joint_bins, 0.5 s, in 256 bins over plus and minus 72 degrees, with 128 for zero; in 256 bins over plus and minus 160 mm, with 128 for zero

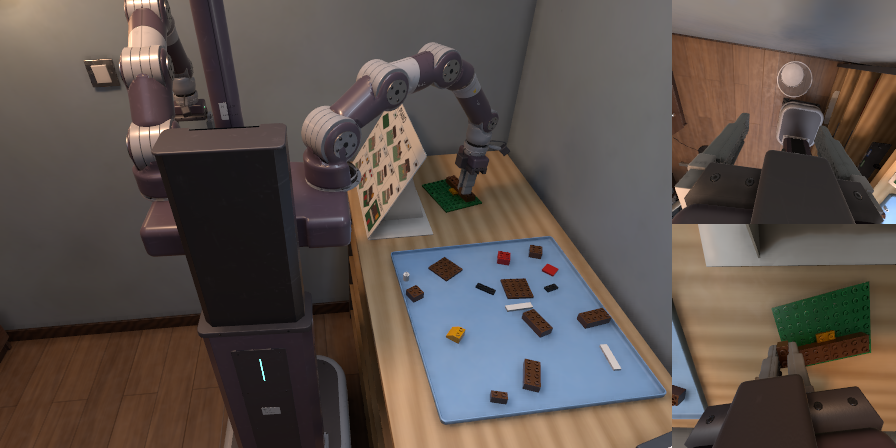R joints 59 61 15 66 2 44 -163, 311 -589 72, -3 11 -99, 98 22 -1, 14. L joints 5 33 14 96 0 37 -5, 477 226 196, 0 0 -100, 0 -100 0, 94. Torso joints 799. Base. Camera -872 -178 886, 79 -1 -62, -4 -100 -4

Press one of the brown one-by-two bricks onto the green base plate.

126 132 126 123 129 130 122 0 128 128 128 128 128 128 128 255 128 128 128 128
